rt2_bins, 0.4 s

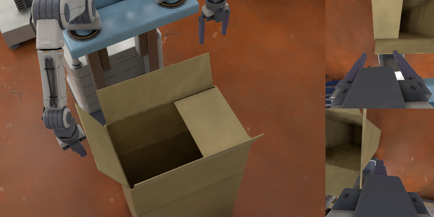R 697 -373 943, -3 11 -99, 4 -99 -11, 0. L 576 199 1114, 0 0 -100, 0 -100 0, 80. Camera 1426 -381 2109, -53 23 -81, 45 89 -4

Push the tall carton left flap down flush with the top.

0 131 162 140 129 129 130 255 128 128 128 128 128 128 0
